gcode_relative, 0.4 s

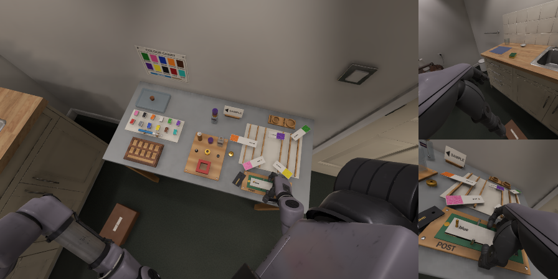R 85 -311 9, 18 11 -98, 36 -93 -4, 23, tips 15 20 109, 23 71 110, 5 44 64, -12 42 58, -28 40 52. L 509 394 335, 40 14 -91, 12 -99 -10, 96, tips 15 12 123, 26 -105 124, 5 -106 125, -16 -106 122, -40 -102 103. Base. Camera 200 -40 887, 26 -26 -93, -71 -71 0

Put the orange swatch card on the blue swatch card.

T1 G91 G1 X0.2 Y0.0 Z10.4 A0.0 B0.0 C0.5 S28.1
T1 M100 (thumb) -0.1 -0.1 0.0
T1 M100 (index) 0.5 1.0 0.1
T1 M100 (middle) 0.0 -0.4 6.6
T1 M100 (ring) 0.1 -0.7 4.0
T1 M100 (little) 0.6 -1.4 4.9
